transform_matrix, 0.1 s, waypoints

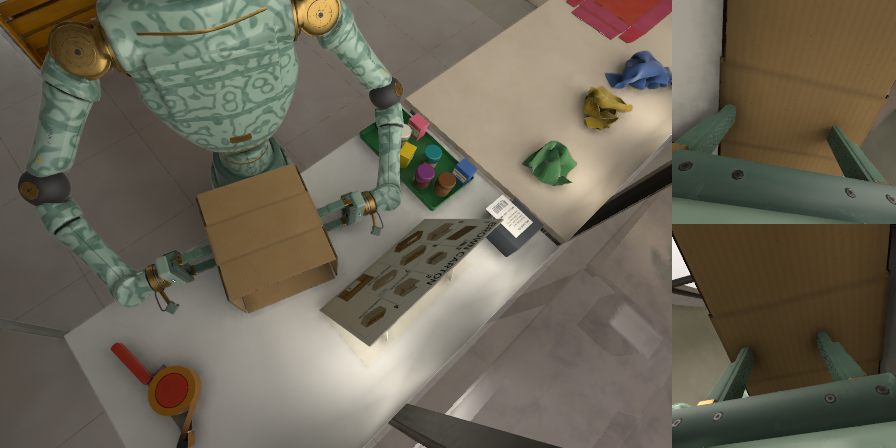R 446 -150 878, -7 100 3, 0 3 -100, 75. L 426 144 837, 8 -100 -1, 0 -1 100, 109. Base. Camera 804 7 1765, -35 17 -92, 33 94 5
right matrix: 0.998 -0.003 -0.068 0.446 0.068 0.032 0.997 -0.150 -0.001 -0.999 0.032 0.878; gripper: 0.075
left matrix: 0.997 -0.003 0.081 0.426 0.081 -0.007 -0.997 0.144 0.004 1.000 -0.006 0.837; gripper: 0.109
base: 0.000 0.000 0.000

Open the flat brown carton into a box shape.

right matrix: 0.998 -0.009 -0.067 0.445 0.067 0.079 0.995 -0.150 -0.004 -0.997 0.079 0.877
left matrix: 0.997 -0.003 0.081 0.427 0.081 -0.003 -0.997 0.140 0.003 1.000 -0.002 0.837; gripper: 0.110
base: 0.000 0.001 0.000
